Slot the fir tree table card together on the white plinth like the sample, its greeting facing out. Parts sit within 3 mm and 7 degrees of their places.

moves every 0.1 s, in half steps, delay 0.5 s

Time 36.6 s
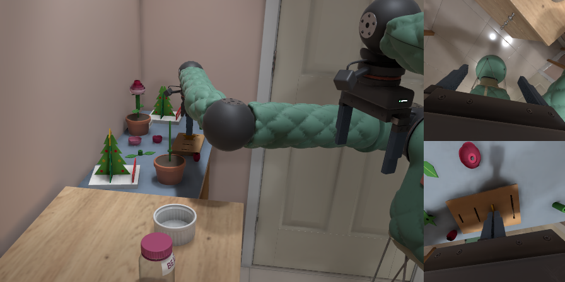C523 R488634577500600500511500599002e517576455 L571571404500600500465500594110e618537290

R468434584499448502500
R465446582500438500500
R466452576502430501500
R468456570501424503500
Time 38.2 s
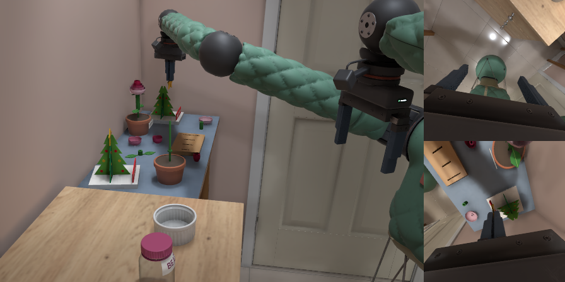C523 R464598626500600499403501526002e513547511 L571571404500600500465500594110e618537290

hold
R503498499
hold
hold
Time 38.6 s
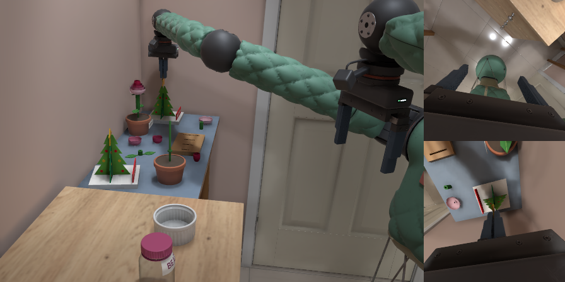C523 R457600639500600499401500510002e514548526 L571571404500600500465500594110e618538290

R503496499
R503496499
hold
hold
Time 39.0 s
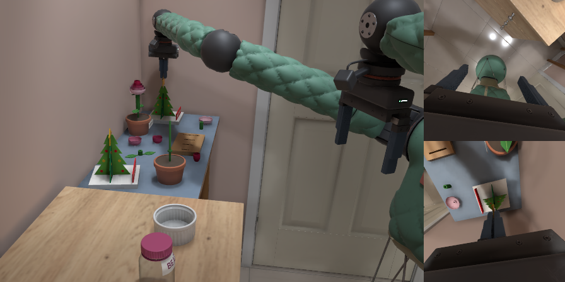C523 R458600639500600500401500510002e514548526 L571571404500600500465500594110e618538290

R503498499
R501502498
R502506497501500498500
R502508497
R503508499
R503508499
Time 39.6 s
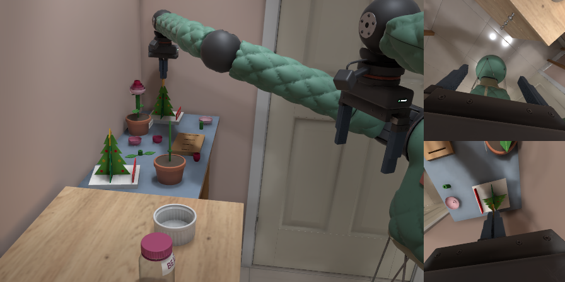C523 R457600639500600500401500510002e514549526 L571571404500600500465500594110e618538290

R504508500
R503506499
R503508499
R503508499
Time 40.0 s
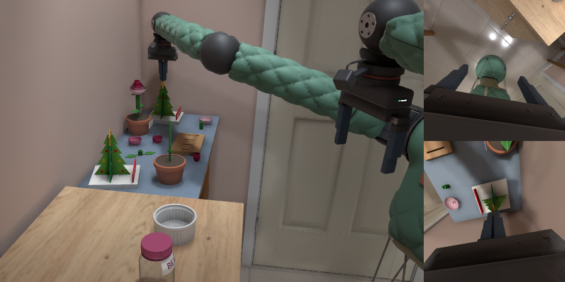C523 R457602639501600500401501510002e513550526 L571571404500600500465500594110e618538290

R504508498
R504506498
R504506498
R503502499
